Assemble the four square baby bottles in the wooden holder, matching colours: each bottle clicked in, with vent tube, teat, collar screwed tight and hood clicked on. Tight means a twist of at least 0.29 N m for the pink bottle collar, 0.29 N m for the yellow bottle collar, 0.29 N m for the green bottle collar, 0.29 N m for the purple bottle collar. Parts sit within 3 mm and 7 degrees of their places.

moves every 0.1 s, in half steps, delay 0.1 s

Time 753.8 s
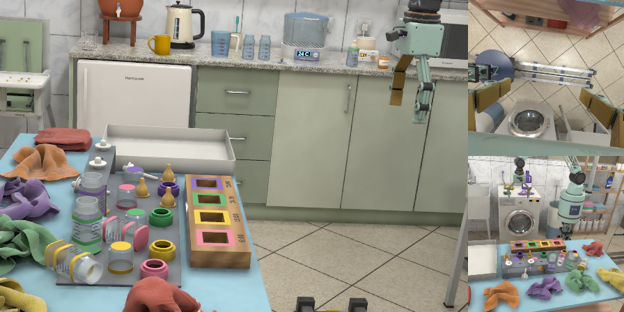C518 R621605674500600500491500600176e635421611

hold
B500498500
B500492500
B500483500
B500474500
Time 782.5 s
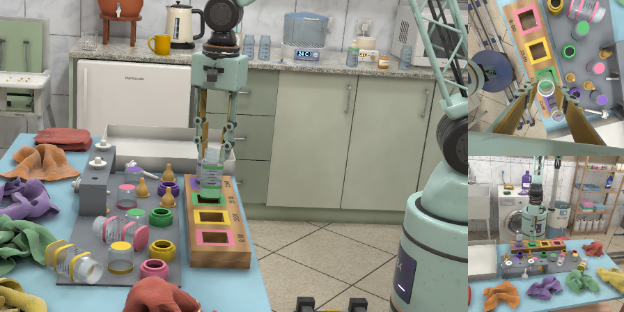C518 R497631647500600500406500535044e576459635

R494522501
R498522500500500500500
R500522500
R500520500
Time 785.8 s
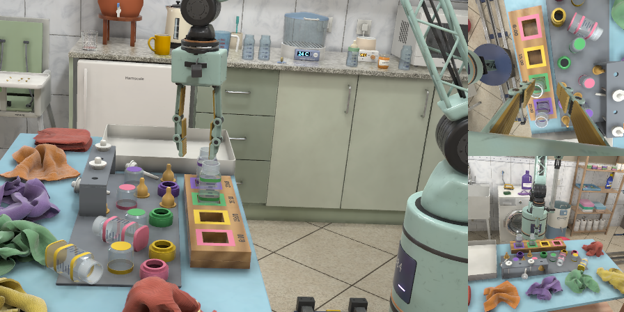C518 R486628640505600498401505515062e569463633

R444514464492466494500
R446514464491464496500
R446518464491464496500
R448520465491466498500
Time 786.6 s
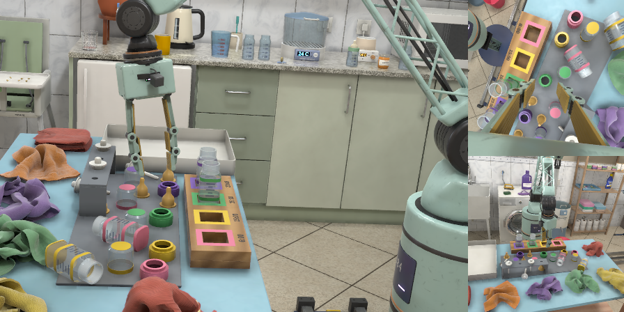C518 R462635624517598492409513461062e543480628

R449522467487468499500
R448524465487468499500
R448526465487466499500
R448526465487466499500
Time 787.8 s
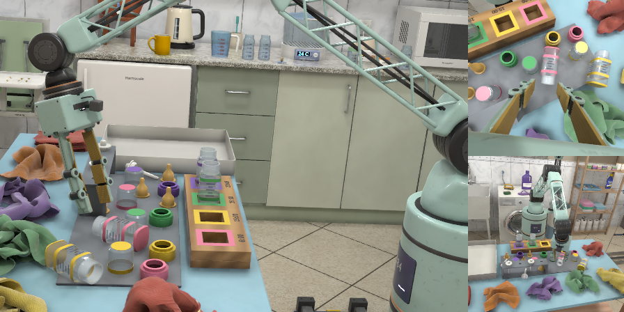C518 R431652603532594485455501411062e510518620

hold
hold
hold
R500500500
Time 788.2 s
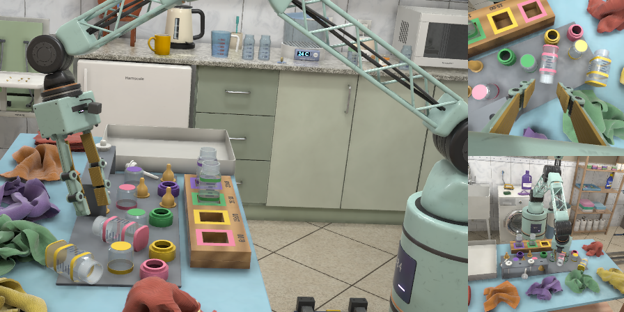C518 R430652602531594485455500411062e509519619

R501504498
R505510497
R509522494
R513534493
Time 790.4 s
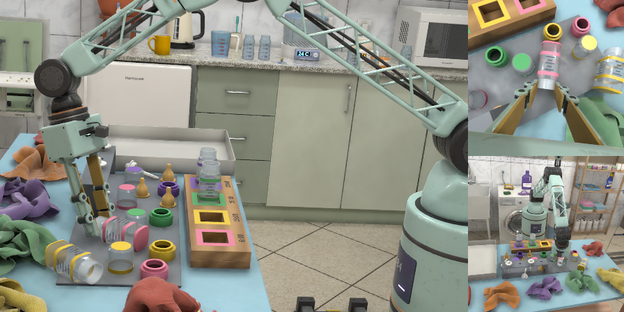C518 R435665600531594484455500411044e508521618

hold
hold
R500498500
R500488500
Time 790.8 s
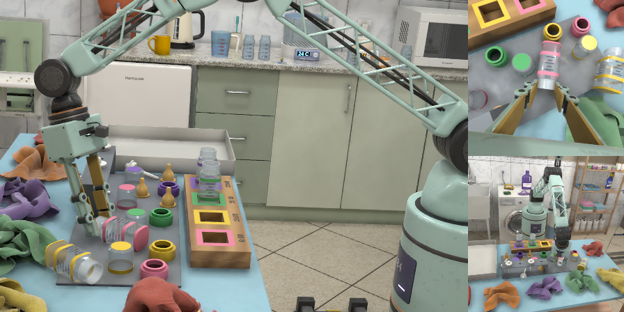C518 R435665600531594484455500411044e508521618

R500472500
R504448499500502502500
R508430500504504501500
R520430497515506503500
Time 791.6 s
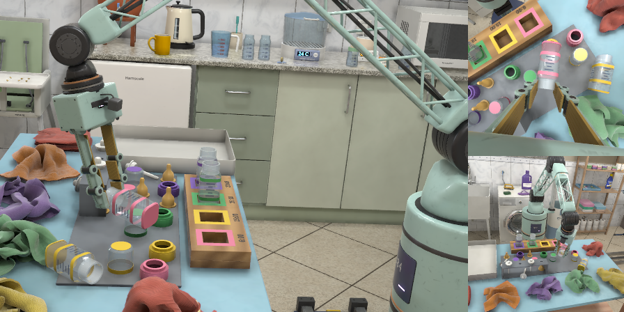C518 R442645599525597499445513417044e520504612

R541470492535516508500
R543470492535516510500
R543474492533516510500
R545474491533516510500
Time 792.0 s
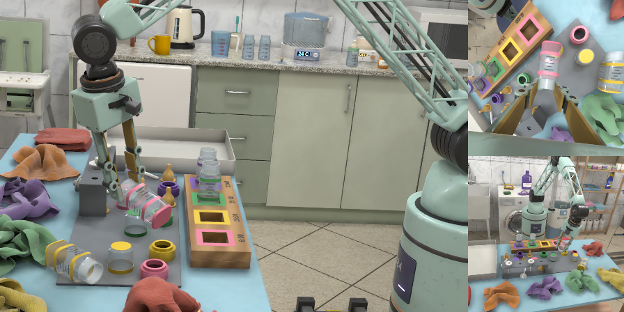C518 R451638597518596520434527430044e531493601

R545476491534516512500
R547478491534514512500
R547478491532514515500
R547480491532516515500
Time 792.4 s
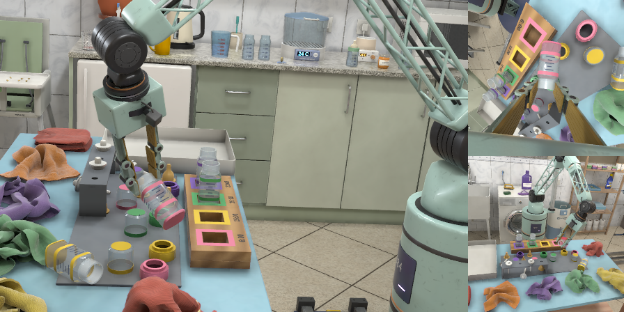C518 R462633595511591541424534445044e541486591

R547480491532516515500
R547482491530514515500
R550482492531514517500
R550484492531514519500
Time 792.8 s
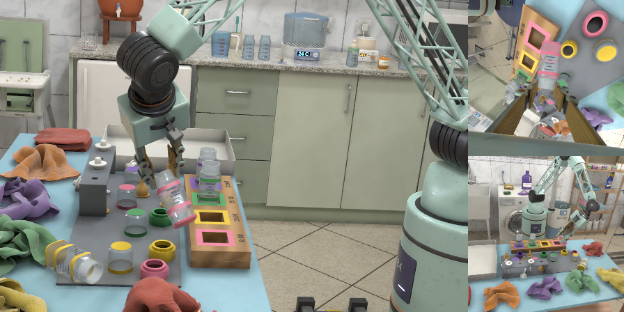C518 R472629593504581559414533462044e548483581

R549486490531512519500
R551488490531512519500
R551490490529512520500
R551492490530512522500
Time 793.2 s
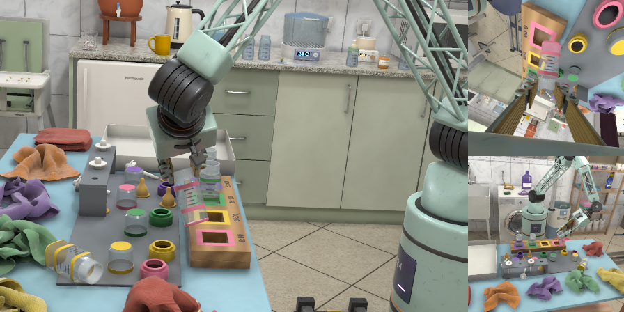C518 R483626591498566575406524476044e554483571

R551494490530510522500
R551498490530510522500
R551504490528510522500
R547514491526508523500
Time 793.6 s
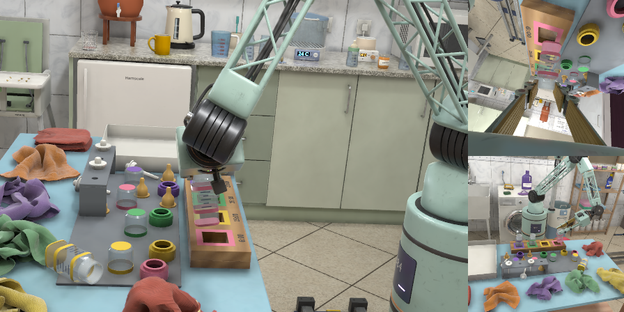C518 R494625589493549587402511486044e556487559

R541520490523506519500
R529526493515504511500
R516526498507504504500
R506516501
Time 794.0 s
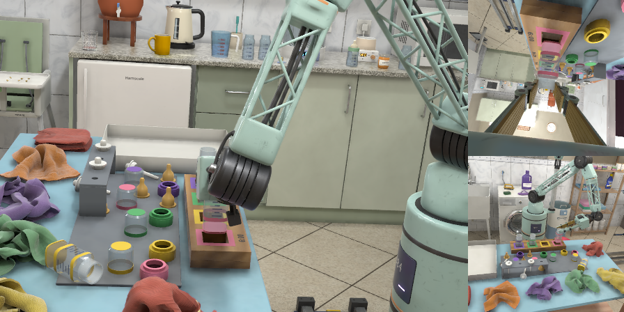C518 R502629588490534593401500489044e555496547

R502506500
hold
hold
R500510500
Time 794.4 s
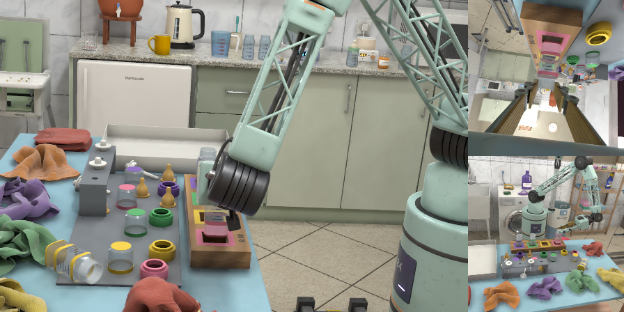C518 R502631588491534593400500490044e553498545

R500518500500498500500
R500524500
R500522500
R498524500
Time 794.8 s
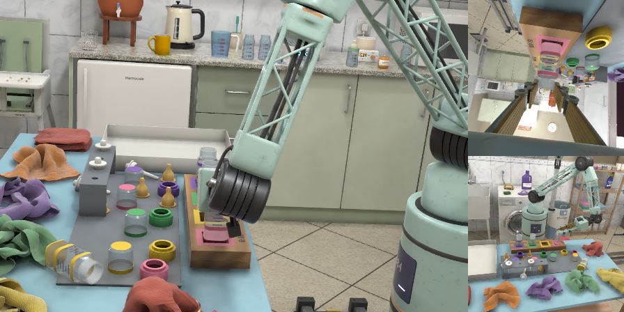C518 R502635588490534593401500489044e552500544

R500522500
R500520500
R500516500
R500510500
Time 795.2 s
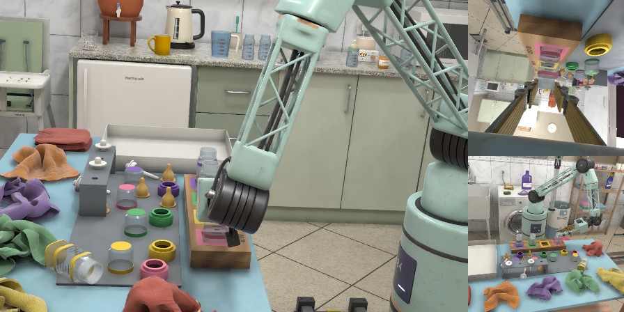C518 R502639588490534593401500489044e550504542

R500504500498500500500
hold
hold
R500512500
R499520502
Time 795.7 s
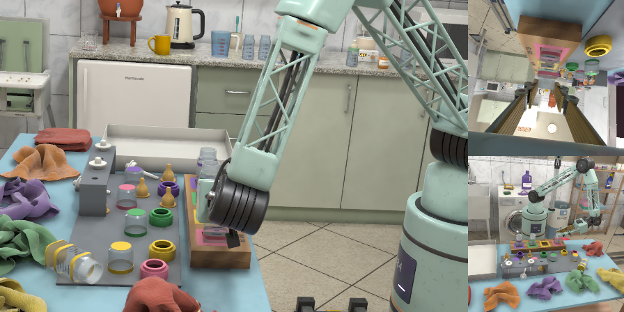C518 R502639588490534593401500489044e550504542

R499526504
R498530507
R499530506
R498530507
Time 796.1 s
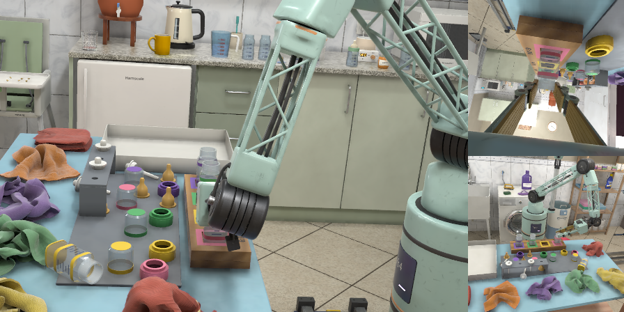C518 R502640588490532594401500489044e549506541

hold
hold
R497522505
R499516504
R499508502
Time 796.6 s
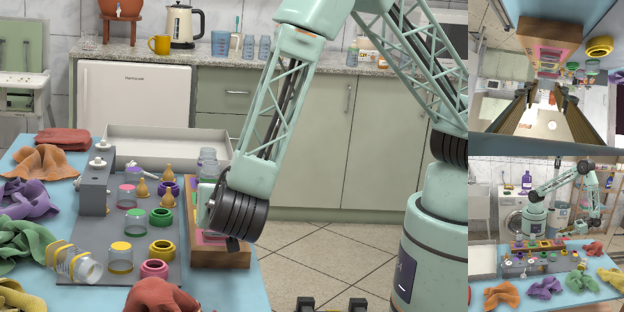C518 R502640588490531594401500489044e548507540

R500502500494500499513
hold
R500502500496500499500
hold
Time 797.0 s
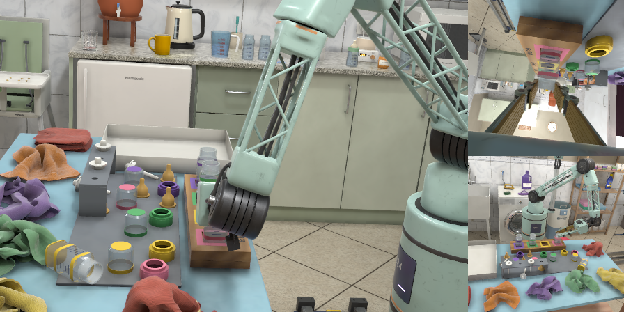C518 R502640588490533594401500489049e549505541

R500502500
hold
hold
hold
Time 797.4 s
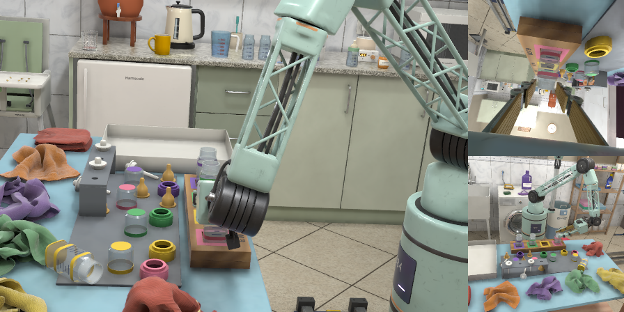C518 R502640588490534593401500489058e549505542

hold
R501496487
R501490471
R502484448
R500480432498498499505
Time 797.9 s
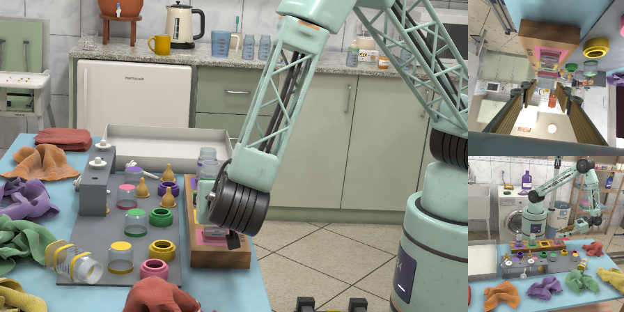C518 R502639585490535593401500489058e551504541

R484488426488490493500
R464498428481482488500
R450508436478478487500
R442514440476474485500
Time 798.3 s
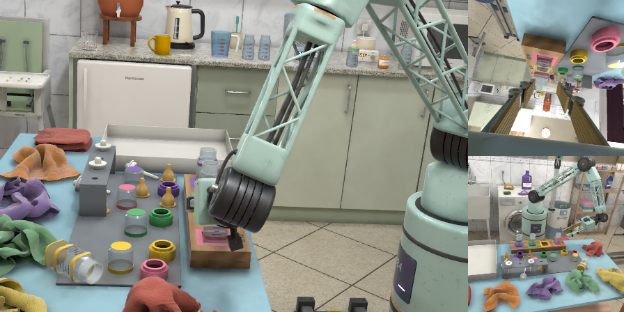C518 R499636570486542590402504483063e557501538

R437518443474472488500
R434520446475470490500
R430524449475466490500
R431524453477466491500
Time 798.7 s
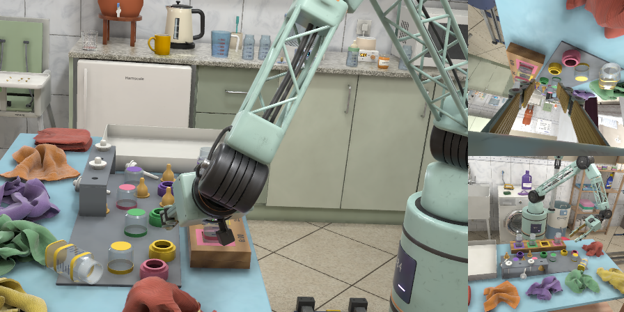C518 R486640557475558578407509464063e559498540

R430526455478466493500
R428528458478464495500
R429528460479462499500
R429528460479462499500
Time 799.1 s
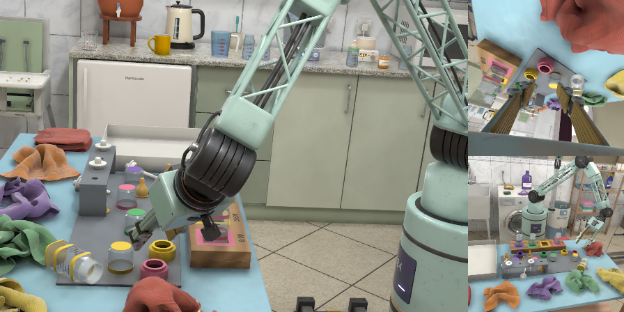C518 R471646547464570562419509442063e557496544

R432530465482464500500
R438528472484468502500
R452524481488478503500
R467516491492488502500
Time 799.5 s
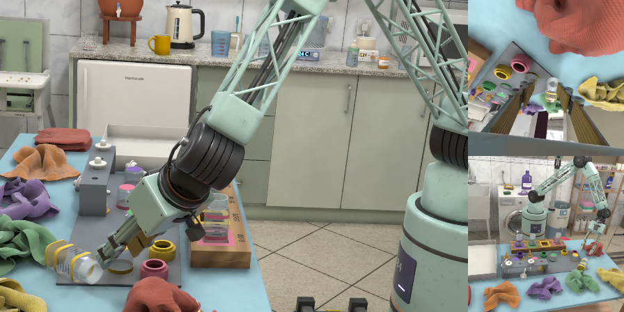C518 R456652539452576544435503424063e554495548

R483508496
hold
hold
hold
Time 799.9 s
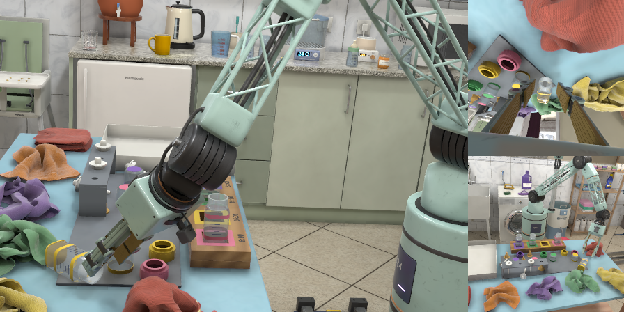C518 R452654537449577539439500421063e552496550

R497508503
R493516506
R484528512
R479536517
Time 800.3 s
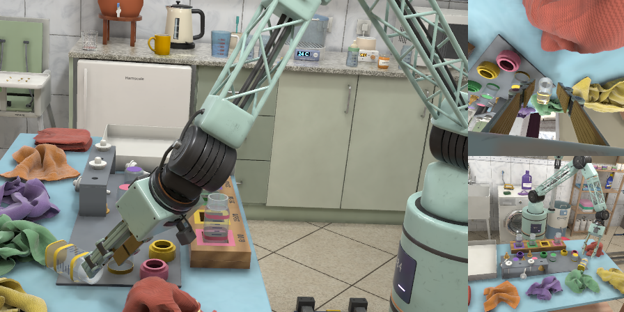C518 R451656538449577539439500421063e551497550

R478538518
R481530515500498502500
R486520512
R492514508
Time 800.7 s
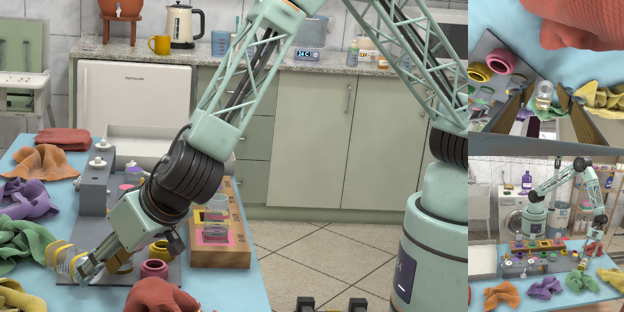C518 R447663542449577539439500420063e545502550

R497506503
R498502500
hold
R500500500500500500478
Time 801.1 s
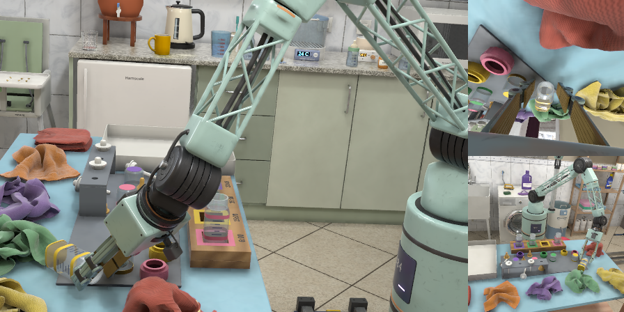C518 R445665543448577539440499420063e544504550

hold
hold
hold
hold
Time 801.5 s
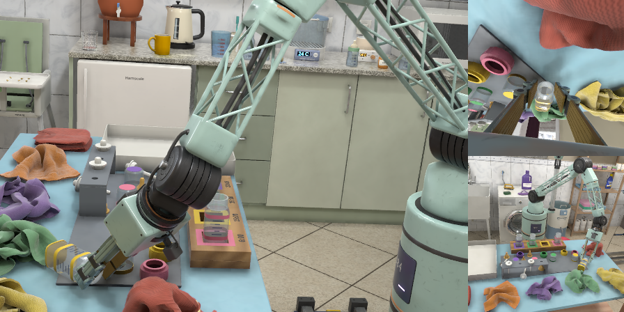C518 R445665543448577539440500420045e544504550

hold
hold
R500500500500500500494
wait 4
R500488502
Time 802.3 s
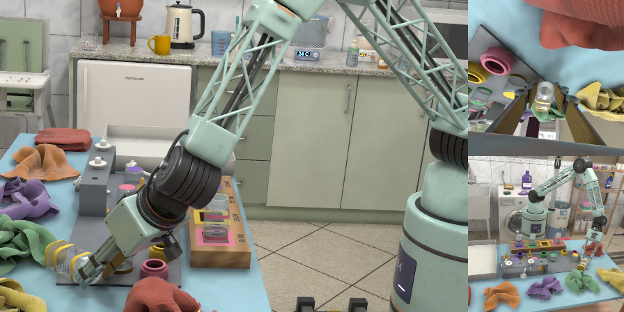C518 R445665543448577539440500420044e544504550

R500472502498500499500
R506446507491502498500
R510428516483506496500
R519424526473508492500
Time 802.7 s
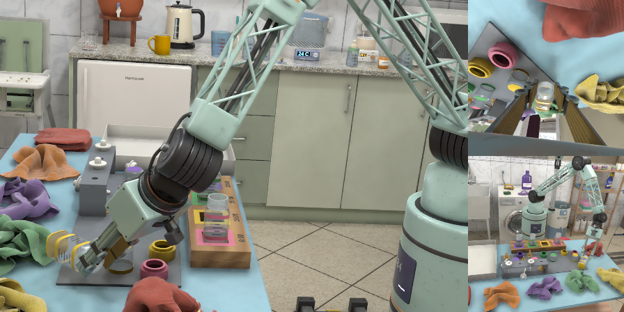C518 R446657544449578536439496421044e547499553

R522434534469508489500
R526444541466510488500
R532450546464512488500
R532458546466510488500
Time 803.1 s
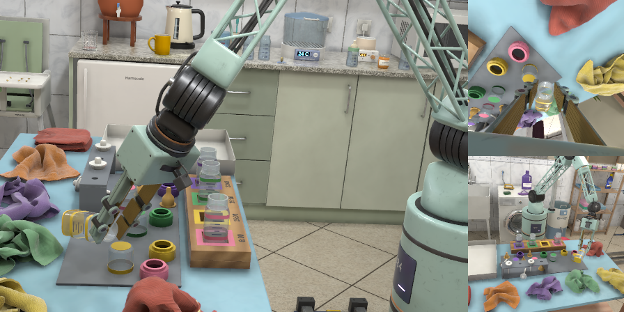C518 R451643551456588520433483428044e555482571

R532464546470510487500
R529472542474510486500
R526476539476508487500
R525482537479508489500
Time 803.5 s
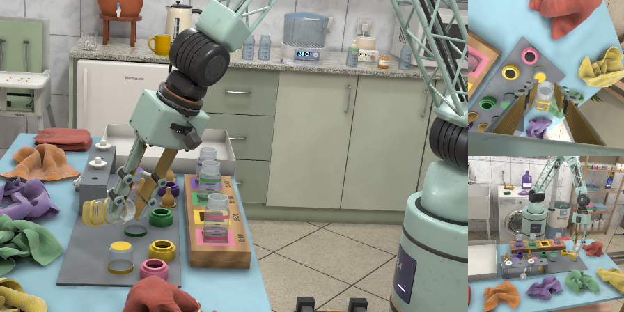C518 R458636561464593503427474437044e562471588

R525484537479508489500
R525484537479508489500
R526484539479508489500
R526486541478508487500
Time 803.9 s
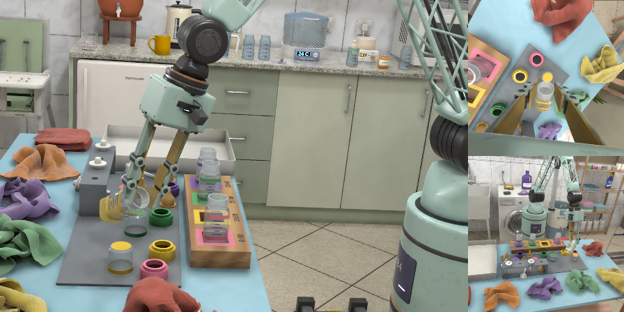C518 R464632569471595490421470447044e566466599

R532484546476508485500
R534486549473508484500
R538486555471510482500
R539486559471510480500
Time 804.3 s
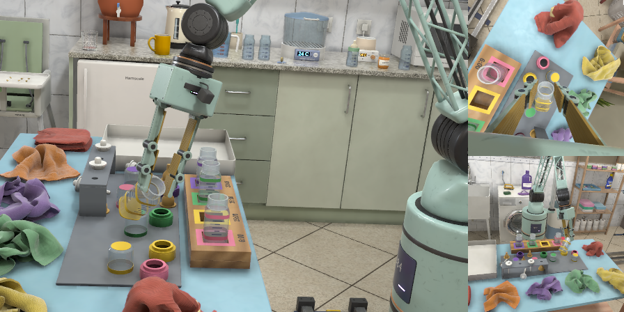C518 R471629579479594474415469458044e569463611

R541488560470510478500
R541492560470510478500
R544494562470510476500
R544494563470510476500
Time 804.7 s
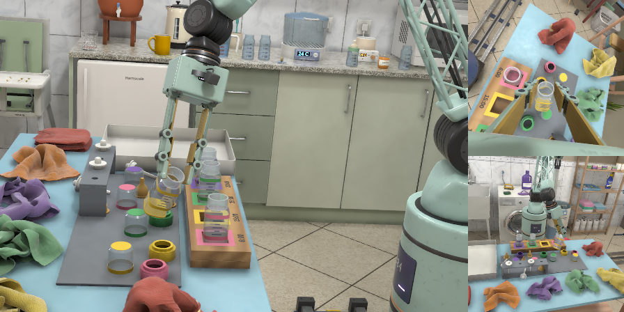C518 R479626592488588454408473472044e568463625

R544496562471510474500
R544500562471508474500
R544504562473506474500
R544506562473506474500
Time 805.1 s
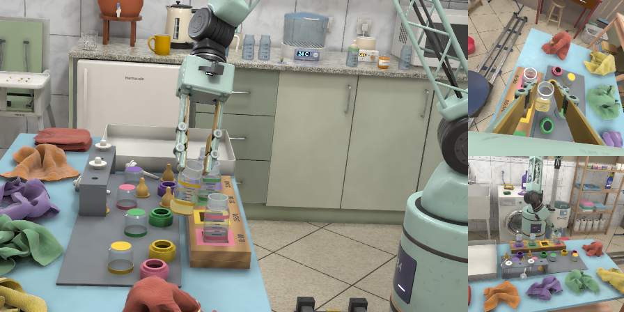C518 R489625605498577437403484484044e564467641

R543512560475506473500
R541518558478504478500
R529522542486500485500
R518522524
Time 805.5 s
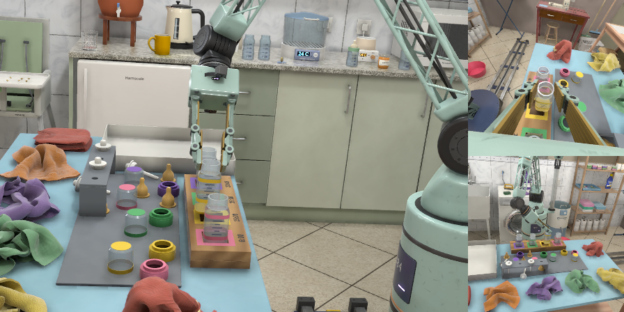C518 R497628618505565424400497491044e556474657

R508514508
hold
hold
R502510500
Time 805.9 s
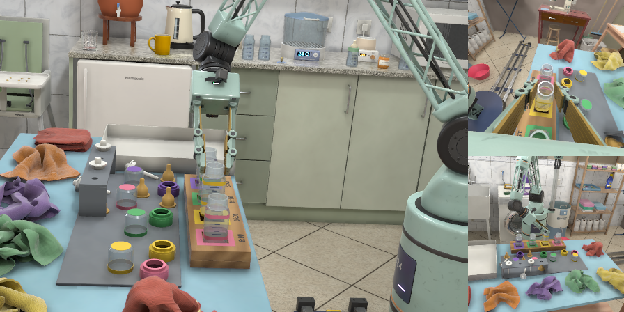C518 R499630620508564424401500490044e553477661

R502518500500498500500
R501522498
R500522500
R500522500
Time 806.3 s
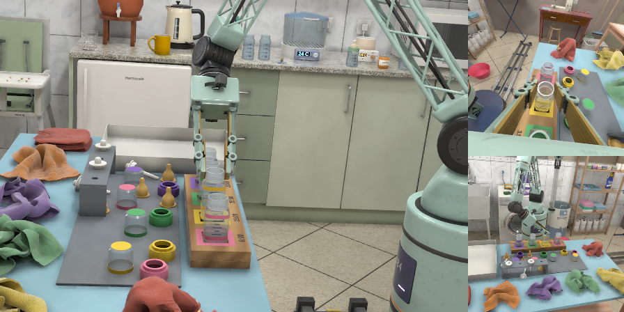C518 R499633620509564424401500488044e551479661

R500522500
R500520500
R500516500
R500508500
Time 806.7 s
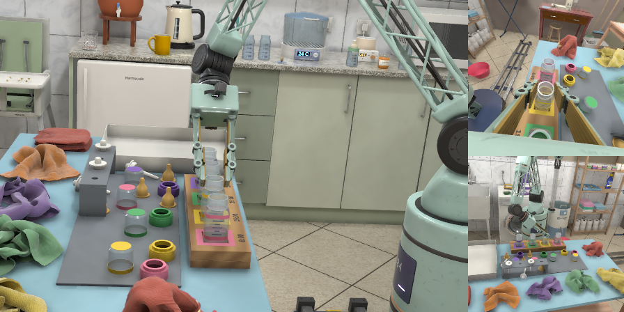C518 R499638620509564424401500489044e548482662

hold
hold
R501516496
R501524494
R502532491
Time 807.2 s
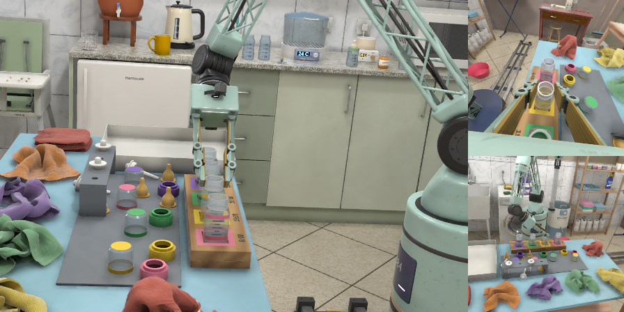C518 R499638620508564423401499489044e547482663

R502536491
hold
R502534489
R502534489506500501500
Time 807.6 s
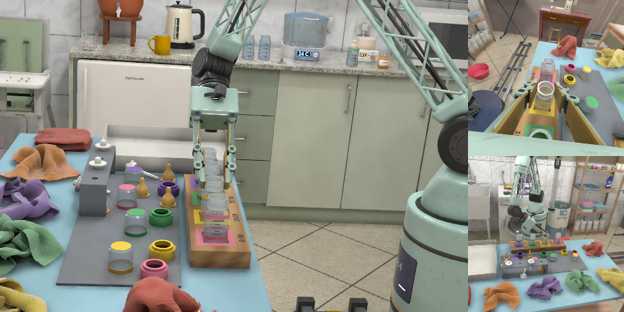C518 R499639620508563422401500489044e546484664

hold
hold
R501536487
R501538487
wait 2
R498502499500500500500
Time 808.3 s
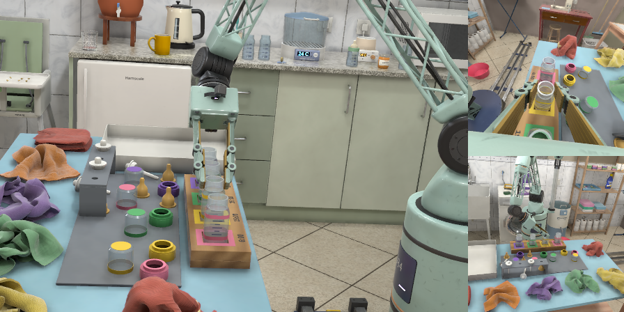C518 R499639619508563423401500489044e546483663

hold
hold
hold
hold
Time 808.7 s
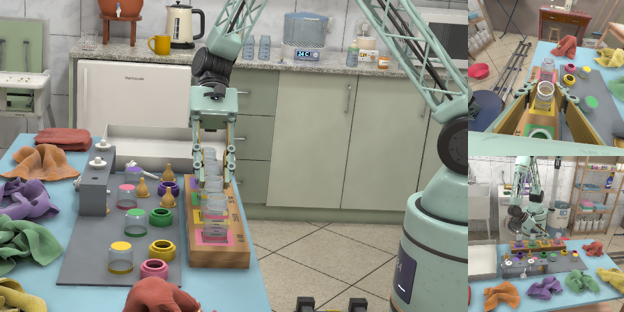C518 R499639620508563423401500489044e547483663

R500502498500500500514
hold
hold
hold
hold
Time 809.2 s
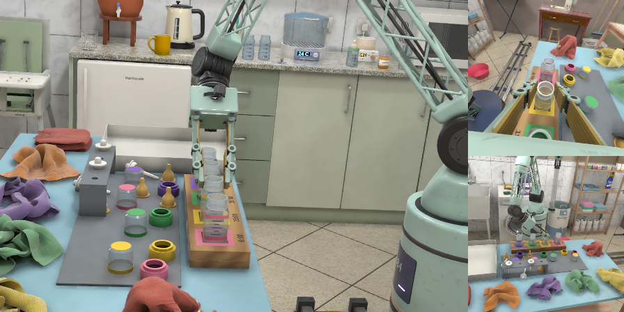C518 R499639619508563423401500489054e547483663

hold
hold
hold
R500494510
R497484521
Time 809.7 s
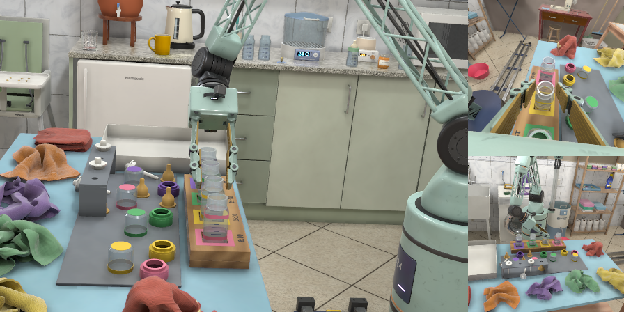C518 R499639619508563423401500489058e547483663

R493468539
R485460551504500499476
R465462558513498501500
R435472557521498503500
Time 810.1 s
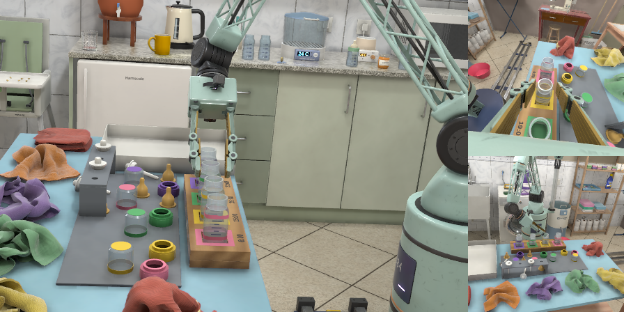C518 R497633627508564424401500489058e551481666

R416482551530500503500
R408490545534500504500
R402496538536500506500
R399502535539502507500
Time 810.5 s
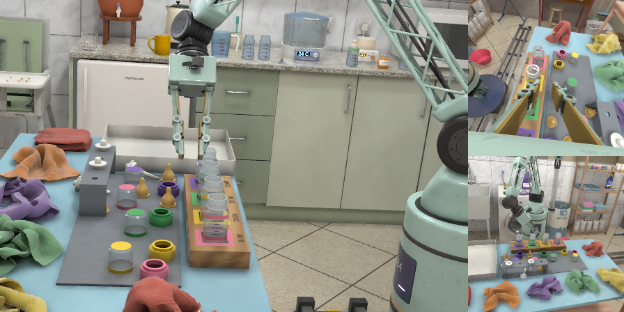C518 R481628639508578437401500488034e552479661

R399504533539502507500
R398506531539500507500
R396508529539500507500
R395508525539502509500
